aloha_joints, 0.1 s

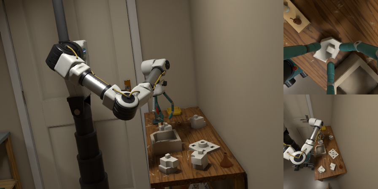R joints 52 21 -61 107 -129 103 -49, 443 42 100, 15 8 -99, 47 -88 0, 39, tips 0 -28 199, 22 13 198, -22 12 198. Torso joints 456. Base. Camera 615 -1560 633, -17 96 -23, 98 14 -12
[0.906, 0.374, -1.068, 1.872, -2.250, 1.791, -0.859, 0.22, 0.000, -0.028, 0.199, 0.022, 0.013, 0.198, -0.022, 0.012, 0.198, 0.456, 0.000, 0.000, 0.000]

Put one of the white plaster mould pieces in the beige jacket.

[0.973, 0.333, -1.133, 1.722, -2.146, 1.794, -0.881, 0.21, 0.000, -0.026, 0.199, 0.021, 0.012, 0.199, -0.021, 0.012, 0.199, 0.456, 0.000, 0.000, 0.000]
